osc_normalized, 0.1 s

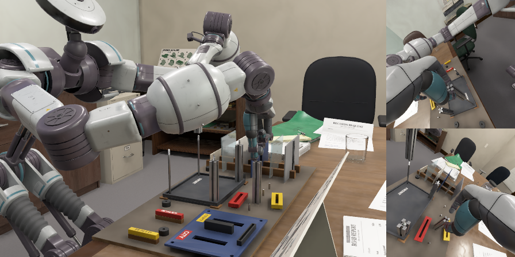R 827 -50 910, 0 0 -100, 1 100 0, 17, tips 21 32 153, 23 84 155, 9 54 93. L 589 78 1030, 0 -2 -100, -5 100 -2, 5, tips 22 -40 153, 24 -75 155, 9 -56 78. Base. Camera 1177 -1154 1223, -43 88 -21, 90 44 -1

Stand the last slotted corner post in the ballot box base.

[0.003, 0.000, -0.022, 0.000, 0.000, 0.021, 0.72, 0.000, 0.000, 0.000, 0.000, 0.000, 0.000, 0.000, 0.000, 0.000, 0.000, 0.000, 0.000, 0.000, 0.000, 0.000, 1.00, 0.000, 0.000, 0.000, 0.000, 0.000, 0.000, 0.000, 0.000, 0.000, 0.000, 0.000, 0.000]
